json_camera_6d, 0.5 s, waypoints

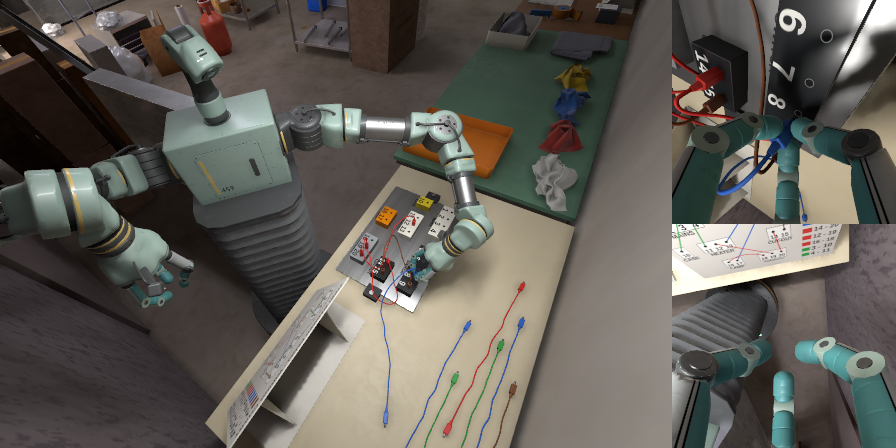R -303 112 555, 10 59 80, -96 27 -8, 23, tips 0 -20 147, 17 10 146, -17 9 146. L 252 156 941, -44 59 68, 88 12 46, 9, tips 0 15 147, 14 -2 144, -9 -1 143. Base. Camera 947, -10 -59 -80
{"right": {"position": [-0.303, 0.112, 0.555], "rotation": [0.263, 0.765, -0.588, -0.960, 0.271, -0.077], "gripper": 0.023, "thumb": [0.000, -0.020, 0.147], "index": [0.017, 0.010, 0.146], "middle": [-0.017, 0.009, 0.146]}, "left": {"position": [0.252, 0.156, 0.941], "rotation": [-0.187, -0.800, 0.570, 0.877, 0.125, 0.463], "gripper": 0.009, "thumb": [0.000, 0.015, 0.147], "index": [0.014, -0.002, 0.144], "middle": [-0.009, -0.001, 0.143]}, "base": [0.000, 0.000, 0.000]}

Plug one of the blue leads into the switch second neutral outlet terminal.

{"right": {"position": [-0.303, 0.112, 0.555], "rotation": [0.263, 0.765, -0.588, -0.959, 0.271, -0.077], "gripper": 0.023, "thumb": [0.000, -0.020, 0.147], "index": [0.017, 0.010, 0.147], "middle": [-0.017, 0.010, 0.147]}, "left": {"position": [0.253, 0.160, 0.948], "rotation": [-0.187, -0.803, 0.565, 0.875, 0.125, 0.467], "gripper": 0.000, "thumb": [0.000, 0.013, 0.146], "index": [-0.002, 0.001, 0.136], "middle": [0.008, 0.003, 0.133]}, "base": [0.000, 0.000, 0.000]}
